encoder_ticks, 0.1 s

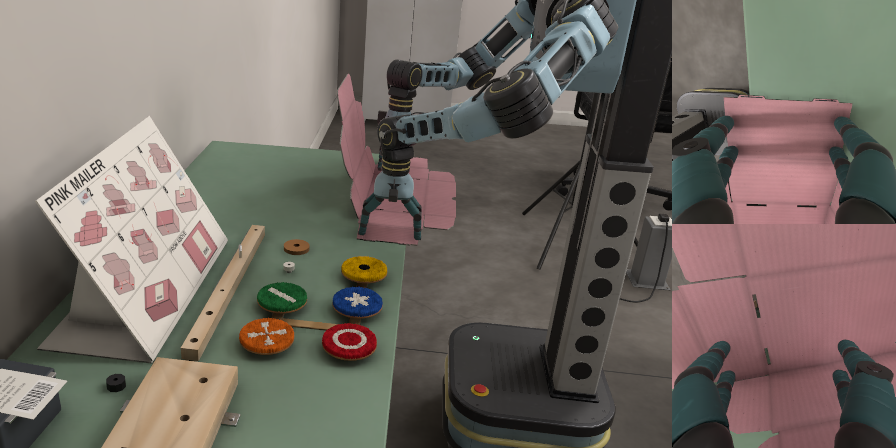R joints 33 20 -57 97 39 -93 -25, 421 -44 817, 5 9 -99, 14 98 10, 112, tips 18 -64 131, 19 64 131, -19 64 131, -19 -64 131. L joints 51 59 -84 103 63 -67 -131, 404 267 775, 1 0 -100, 100 2 1, 104, tips 19 60 131, 19 -60 131, -19 -60 131, -19 60 131. Torso joints 735. Base. Camera 358 1616 1432, 11 -89 -44, -99 -14 3
2423,2272,1404,3151,2489,987,1760,112,18,-64,131,19,64,131,-19,64,131,-19,-64,131,2626,2719,1089,3217,2762,1280,563,104,19,60,131,19,-60,131,-19,-60,131,-19,60,131,735,0,0,2048

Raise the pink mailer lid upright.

2466,2194,1340,3004,2456,1006,1694,112,18,-64,131,19,64,131,-19,64,131,-19,-64,131,2619,2711,1085,3200,2763,1291,557,89,19,56,132,19,-53,133,-19,-52,133,-19,59,131,734,0,0,2048
